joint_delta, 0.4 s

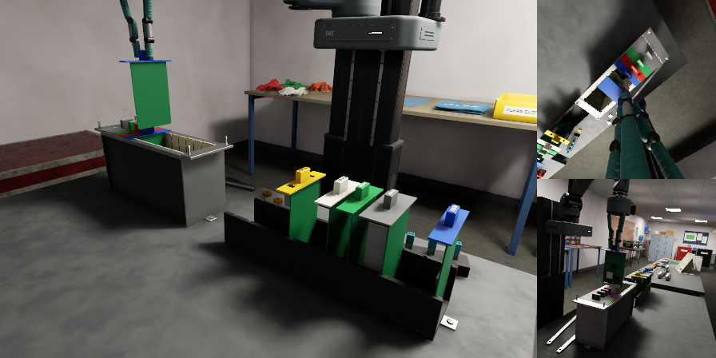R joints 49 -22 42 79 -19 69 -45, 552 -313 390, -1 0 -100, 0 -100 0, 19. Torso joints 972. Base. Camera 1069 476 408, -74 -57 -36, -62 79 2

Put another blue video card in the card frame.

R505495512519512463508481 B500500500
